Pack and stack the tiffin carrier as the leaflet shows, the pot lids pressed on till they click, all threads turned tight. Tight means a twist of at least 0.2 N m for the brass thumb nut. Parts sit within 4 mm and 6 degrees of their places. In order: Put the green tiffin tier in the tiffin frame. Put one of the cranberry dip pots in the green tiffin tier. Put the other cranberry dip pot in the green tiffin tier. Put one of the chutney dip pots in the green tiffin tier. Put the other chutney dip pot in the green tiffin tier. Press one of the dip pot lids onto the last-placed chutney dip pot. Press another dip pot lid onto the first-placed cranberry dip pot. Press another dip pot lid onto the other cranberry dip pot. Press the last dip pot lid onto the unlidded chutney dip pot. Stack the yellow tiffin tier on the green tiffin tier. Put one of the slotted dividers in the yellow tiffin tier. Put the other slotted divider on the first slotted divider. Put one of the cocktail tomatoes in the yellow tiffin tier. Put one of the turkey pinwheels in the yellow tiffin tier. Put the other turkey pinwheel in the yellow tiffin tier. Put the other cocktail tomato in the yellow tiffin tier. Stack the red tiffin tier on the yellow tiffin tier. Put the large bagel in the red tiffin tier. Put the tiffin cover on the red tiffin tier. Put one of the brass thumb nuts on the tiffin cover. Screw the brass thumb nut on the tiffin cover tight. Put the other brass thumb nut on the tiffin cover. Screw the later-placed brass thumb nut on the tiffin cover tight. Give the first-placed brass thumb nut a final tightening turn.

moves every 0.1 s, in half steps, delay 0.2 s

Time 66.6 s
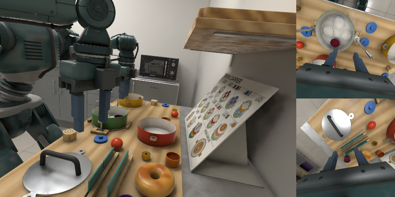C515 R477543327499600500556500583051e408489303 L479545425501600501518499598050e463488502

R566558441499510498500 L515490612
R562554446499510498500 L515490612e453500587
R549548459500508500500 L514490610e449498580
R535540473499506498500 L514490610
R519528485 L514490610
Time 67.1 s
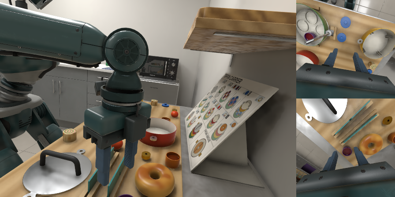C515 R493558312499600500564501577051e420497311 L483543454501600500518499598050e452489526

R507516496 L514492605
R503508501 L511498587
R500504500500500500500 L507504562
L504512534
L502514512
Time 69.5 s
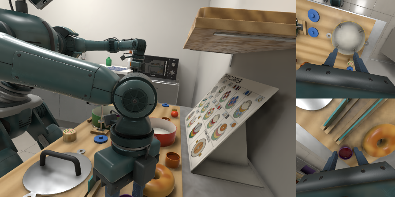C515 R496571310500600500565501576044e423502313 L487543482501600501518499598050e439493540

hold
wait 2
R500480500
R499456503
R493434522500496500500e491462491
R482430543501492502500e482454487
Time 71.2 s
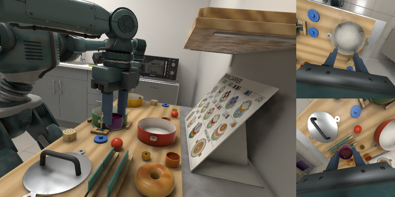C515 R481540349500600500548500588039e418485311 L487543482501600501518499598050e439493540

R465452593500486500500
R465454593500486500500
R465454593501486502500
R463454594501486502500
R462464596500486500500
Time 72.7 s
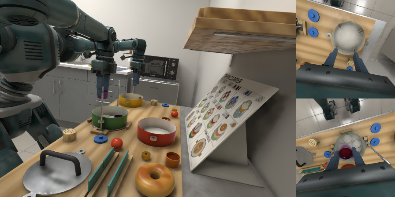C515 R458548410499600500519500598039e438484339 L487543482501600501518499598050e439493540

R499522503
R500508500
R500502500
hold
hold
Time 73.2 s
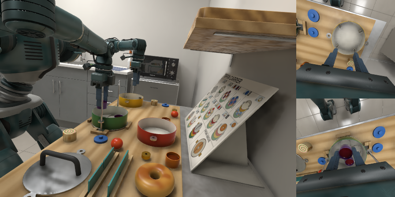C515 R458555411499600500518500598039e440486340 L487543482501600501518499598050e439493540

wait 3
R499518498
R498538496499500498500
R498550496
R500548500
R500536500
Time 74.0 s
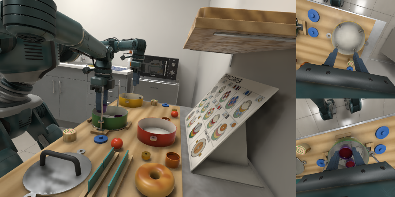C515 R457562411500600499518501598039e440489341 L487543482501600501518499598050e439493540

R500524500
R500516500
R500514500
hold
R500504500
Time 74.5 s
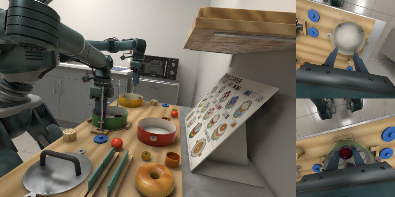C515 R457568411500600499518501598039e441493341 L487543482501600501518499598050e439493540

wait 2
R500504500500500500510 L511504486499506498500
R500500500 L522508468499514498500
R500482500 L534512449498524496500e539490462
R500456500 L541516436498532496500e547492451
R501422493 L548516428497536495500
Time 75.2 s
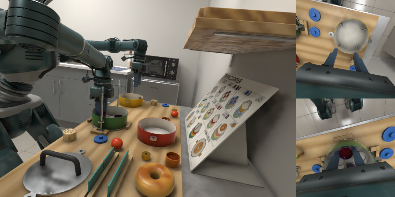C515 R457567411500600500518500598039e441493341 L491545476502600500527500596050e443492536

R500404482500502500500 L549520425495536496500
R502398461 L551518424495538494500
R502404443500504500500e463450450 L551518424497538495500
R503406431501504502500e455452444 L551518424497538495500
R502408429499506503500 L550518422495536496500
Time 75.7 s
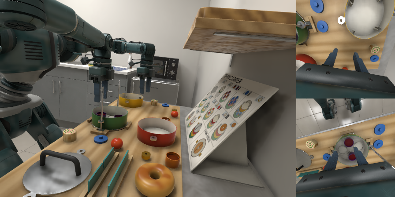C515 R458544404501600500519500598049e435481333 L503549457505600496557501582050e456494520

R503416422498506501500 L551518424495536494500
R503430415500506500500 L551518424496538493500
R503466402500506500500 L551520424496538493500
R505502392498506501500 L550518422497536495500
R506530389498508501500 L549518425495536496500
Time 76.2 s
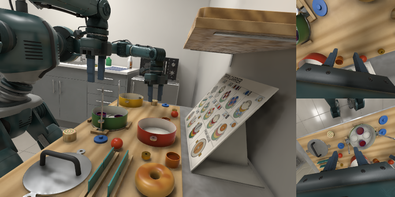C515 R458525383500600500524499597049e421475317 L516554437507599491581500559050e464497500

R505538392500508500500e438530442 L546518429497534495500
R504542390500508500500 L537522445497528495500
R504540390498506501500 L524522463498518496500
R505542392498506501500 L514522484499508498500
R506540398499506498500 L506518495499504498500
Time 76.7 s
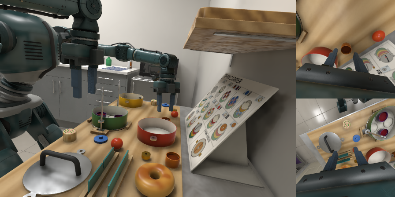C515 R459535354500600500531500595049e405484302 L526559421506599487594499535050e466502479

R503538415499506498500
R501532436500506500500 L501502502
R502526465
R503520487
Re500498500
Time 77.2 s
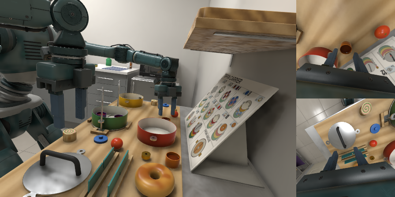C515 R460544335500600501535500594049e396490297 L527561420507599486594498534050e466504478

hold
hold
hold
R500500500 L499512498
L497524499498498501500
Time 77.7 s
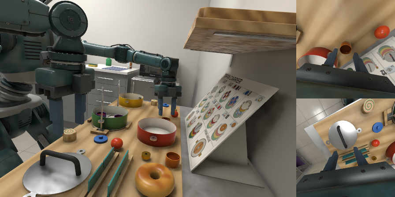C515 R460545334500600500535500594049e396490297 L527561420507599486594498534050e466504478

L497532499
L500530500e499508498
L500522500
L500514500
R500500500
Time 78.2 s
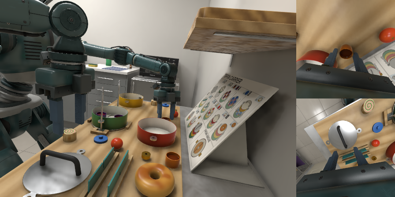C515 R460545334500600500535500594049e396490297 L527568420507599486594499535050e466506477

hold
hold
L500500500500500500460
L500500500500500500460
L500500500500500500460
L500500500500500500460
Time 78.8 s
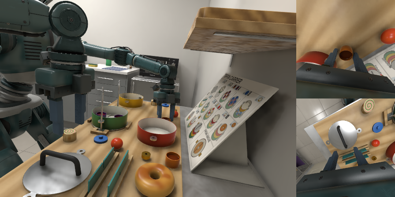C515 R460545335500600500535500594049e396490297 L527569420507599485594499535041e466507477

hold
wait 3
L500478500
L499456498
L486432494500502500500
L467428488500506500500
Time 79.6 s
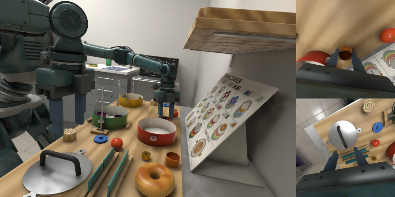C515 R460545334500600500535500594049e396490297 L527564420507599485594499535040e466505478

L437444478500508500500
L410468470498512501500e501472540
L396482464499514503500e498478535
L393484463499514503500
L393488463501512502500
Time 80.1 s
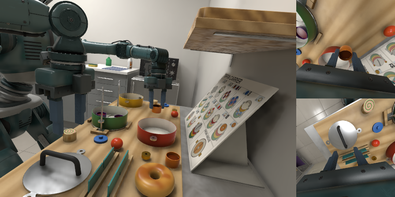C515 R460545335500600500535500594049e396490297 L509552414506599485596498527040e466497487

L393488463500512500500
L391488464499514503500
L391486464499514503500e500486491
L395486462501514502500e501484479
L400492464500512500500e501484475
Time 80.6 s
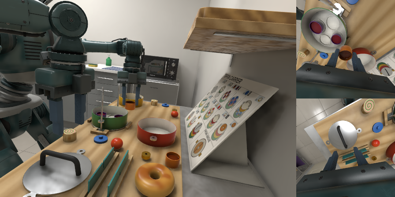C515 R460545335500600500535500594049e396490297 L481549406504599484599499516040e466494489

L426510475498508501500
L457528486499506503500
L483532493
L494524497
hold
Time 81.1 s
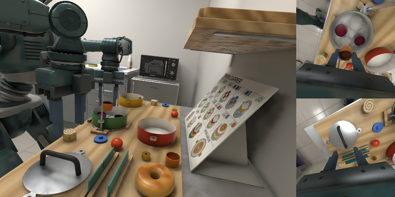C515 R460545335500600500535500594049e396490297 L465553400502599484600499508040e466495484

hold
hold
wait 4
L503520501
L504538503502500499500
L501550502
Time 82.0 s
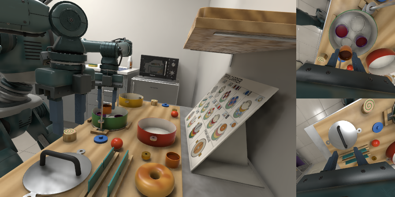C515 R460545334500600500535500594049e396490297 L465554400502599484600499508040e466496484

L500548500
L498538501
L500526500
L500516500
L500512500
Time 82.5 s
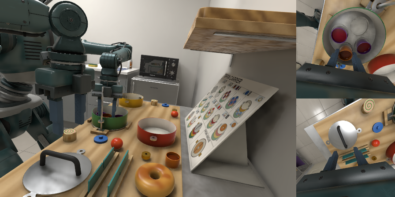C515 R460545334500600500535500594049e396490297 L465565400502599485600499508040e466502483

L500508500
hold
L500504500500500500500
hold
L500504500500500500510
R508502503500506500500 L500504500500500500506
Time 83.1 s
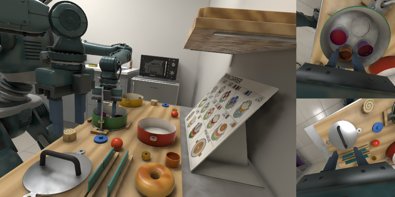C515 R460545335500600500535500594049e396490297 L465567400503599485600498508040e466502483

R516504505501516502500 L500500500
R524506508502526504500 L500478500
R530508509505532504500 L500454500
R535508511506536503500 L502426499e499454503
R538508512505538502500 L502408504
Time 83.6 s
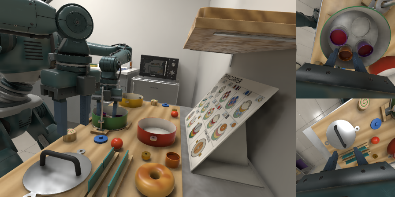C515 R464546336498600501547500588049e400490298 L465565400503599485600498508046e466501484

R538508512504538503500e532492517 L507402521
R537510510505538504500 L512408545503500501500
R538508512505538504500 L519420567504500500500
R538510512506538503500 L521428579505500502500
R538508512505536502500 L522434586505500502500
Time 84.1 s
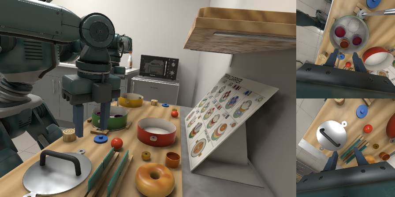C515 R473548338496600507574498567049e409490303 L467542406503599486600498508046e465488492

R539508509504536503500 L524436589505500502500
R540508511505538504500 L524452594507500501500e474480572
R538510512506538503500 L525470597e471490574
R538510512505538502500 L527498601507500501500e469504575
R538510512504538503500 L526518603507500501500
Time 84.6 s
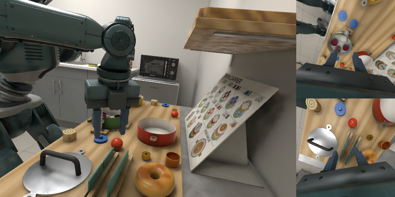C515 R483550341496599513592499539049e416491308 L473526429502599490600499508046e459483511

R540508511505538502500 L527530605507500501500
R540508511505538502500 L527534605507500501500
R540508511506538499500 L526534603506500499500
R540510511505538497500 L525534604506500499500
R541510510505536497500 L525534604507500501500e455516552
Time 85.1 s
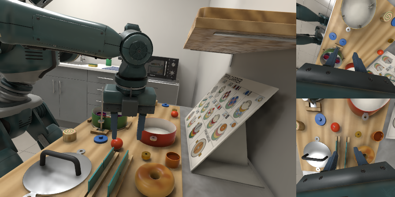C515 R493553344499598518600500505049e423493313 L480532456502600495600499508046e449490529

R541508510505536497500 L524534598507500501500e458510544
R541508510507538496500 L521530579
R539508509506538495500 L513528556504500500500
R540510508505538497500 L508524529
R540508508505538497500 L505518509
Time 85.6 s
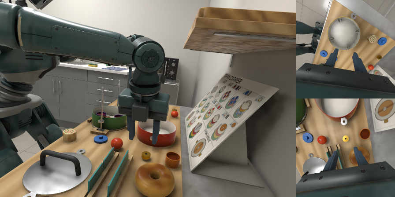C515 R504555347508597522596498471049e427495318 L486540480501600499600499508046e439493540

R541508510505538497500
R540508508504538495500
R541510510505538497500 L500500500
R541510510505538497500
R540508508505538497500
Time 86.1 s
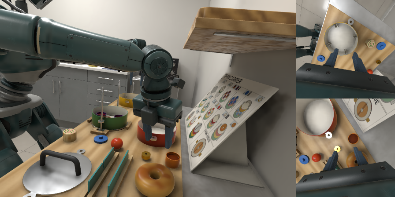C515 R514557349519596522580498441049e432497323 L487543482501600500600499508046e439494541

R538508508504536495500
R531512507505528497500
R522516504504520498500
R513516503
R504514500499504498500
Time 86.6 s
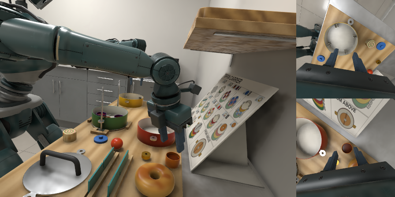C515 R524560351527594520559500420049e436500330 L487543482501600500600499508046e439494541

R500508500
R500504500
hold
hold
hold
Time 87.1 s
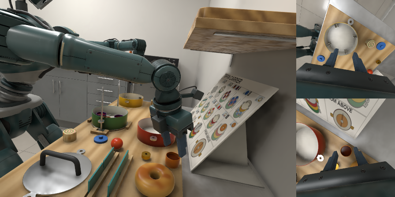C515 R525563351528594519557499418049e436500330 L487543482501600500600499508046e439494541

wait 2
R500514500503500501500
R500526500
R500534500
R500530500
R500524500
R500516500
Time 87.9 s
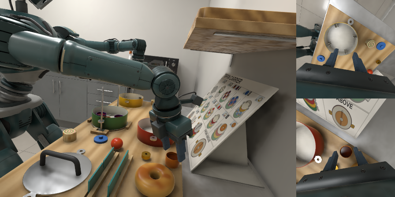C515 R525568351528594520557501418049e436504331 L487543482501600500600499508046e439494541

hold
R499504498
hold
R499500498500500500460
R500498500500500500460
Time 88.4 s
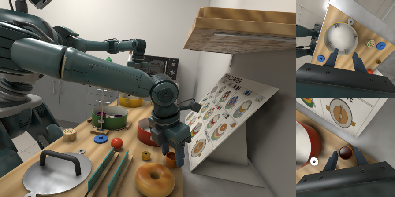C515 R525571351528594520557501418049e436505331 L487543482501600500600499508046e439494541

R500498500500500500460
R500500500500500500460
hold
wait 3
R499478503
R493454508500498500500
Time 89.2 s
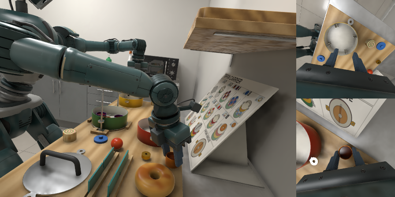C515 R525571351528594520557501418039e436505331 L487543482501600500600499508046e439494541

R475436531500492500500e487452475 Le500502500
R454436555500486500500
R439444574501484502500
R430456583501482502500
R427470590501480502500
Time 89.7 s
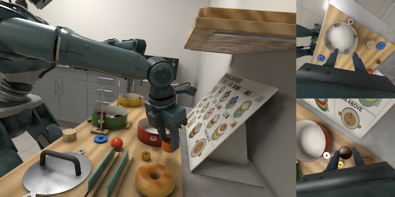C515 R518558359527594521562500421039e432495324 L487543482501600500600499508046e439495541

R425478590500480500500
R425484590501480502500
R423484591501478502500
R424484593501478502500
R424484593500480500500e506474515
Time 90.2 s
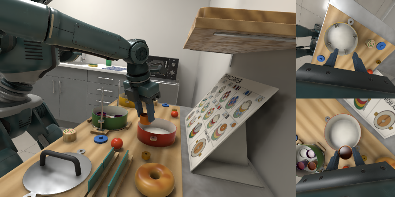C515 R499551382522594526574501433039e429488322 L487543482501600500600499508046e439495541

R425488590500480500500
R423492591500480500500
R425504590501480502500
R428516587501480502500
R441526569500484500500
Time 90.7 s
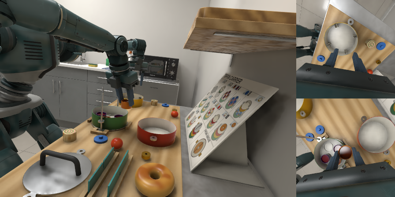C515 R480548406518594529585500448039e432484328 L487543482501600500600499508046e439495541

R458526549502488499500
R478524527
R493520508
R500512500
hold
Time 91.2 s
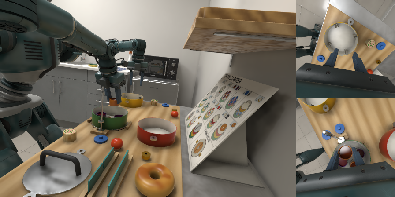C515 R468554419514594532590501457039e436486334 L487543482501600500600499508046e439495541

hold
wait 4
R501518502498500501500
R503536501497500499500e507510510
R501548502e508514512
R500548500
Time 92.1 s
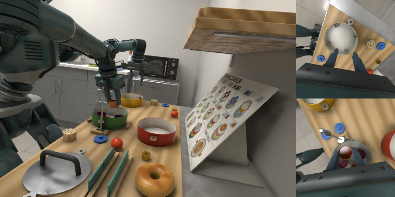C515 R469557419514594531590501457039e437487334 L487543482501600500600499508046e439495541

R497538499
R500524500
R500516500
R500512500
R500508500
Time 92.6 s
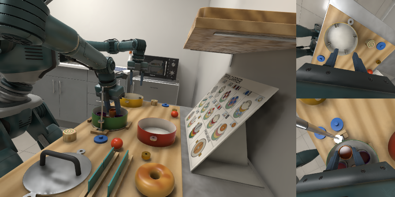C515 R469567420514594531590500457039e438491336 L487543482501600500600499508046e439495541

hold
hold
R500502500500500500510 L494502480500500500484
R500498500500500500505 L489504456
R500482500 L481506429
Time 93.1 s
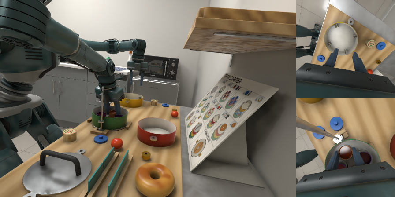C515 R469568420515594531590500457042e438491336 L486543481501600500600499508043e439495540

R499458498 L476506411e544490455
R499430494498500501500 L473506399
R499412485 L471508396
R496410462496500502500 L471512396
R495418437493500504500 L475520403
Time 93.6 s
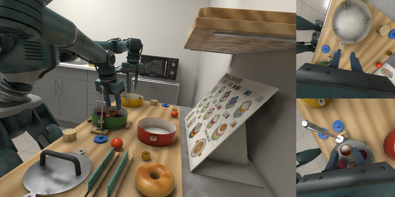C515 R469555418514594530590500457044e436485333 L480545458502600501600498508030e451493528

R492424423491500505500e457460452 L482548430e532514449
R492428419491500505500e453462452 L489578465e518526473
R492430419491500505500 L495582491
R493432416489500506500 L499566498
R492446410489500506500 L500540500
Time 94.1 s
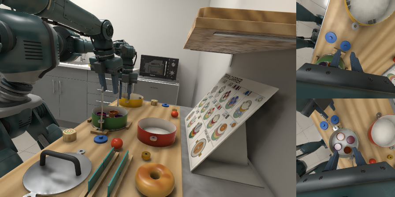C515 R467535399511596524590500457044e425476321 L476559444501600501600498508030e458498516

R491466404489500506500 L498524501
R490496397489500506500 L500510500
R491518395488500506500e453514457
R490532393488500506500e455518460
R490534393487500505500e453520461
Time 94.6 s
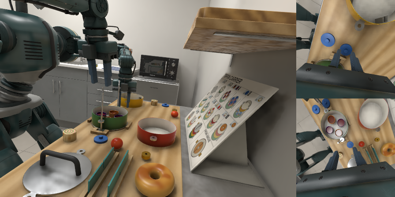C515 R464529374507599515590500457044e412476309 L476565443502600501600498508030e458501516

R490536393487500505500
R491534395488500506500
R491532396489500506500
R490532402489500506500
R492530419491500505500
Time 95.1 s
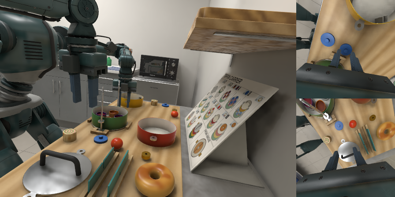C515 R461538347502600505590500457044e400482300 L476565443502600501600498508030e458501516

R494528445492500502500
R497522472
R500518491
hold
hold
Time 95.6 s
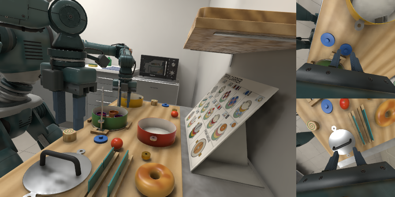C515 R460544334500600500590500457044e395486297 L476565443502600501600498508030e458501516

hold
L502518499
L504534498499500503500
L502536499
L499524498
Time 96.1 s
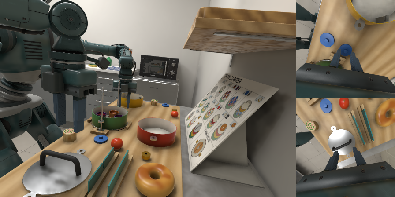C515 R460545335500600500590500457044e395486297 L477568443501600501600499508030e458503516

L499512498
L500504500
L500502500500500500471
hold
hold
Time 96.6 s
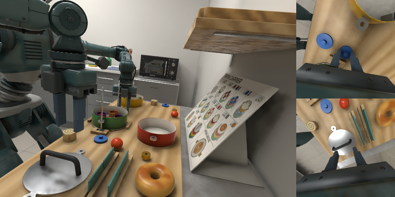C515 R460545335500600500590500457044e395486297 L477571443500600500600499508026e459504515

hold
hold
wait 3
L500480500
L500456500
L502424499
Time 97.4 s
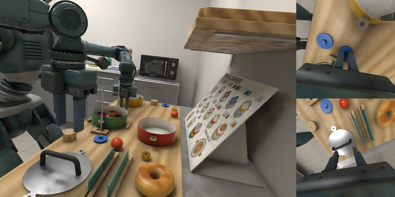C515 R460545335500600500590500457044e395486297 L477570443500600500600500508013e459504515

L503404501e497450504
Re498492501 L502390499
L498388496500498500500
L496388488500496500500
L494392480500494500500
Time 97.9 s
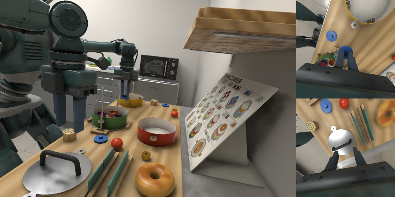C515 R460544335500600500590500457044e395485297 L477546443501600500600499509013e458492516

L495390473500492500500
L493396465500490500500
L483422441501482502500
L476456418501476502500e515460425
L477508417500476500500e515482429
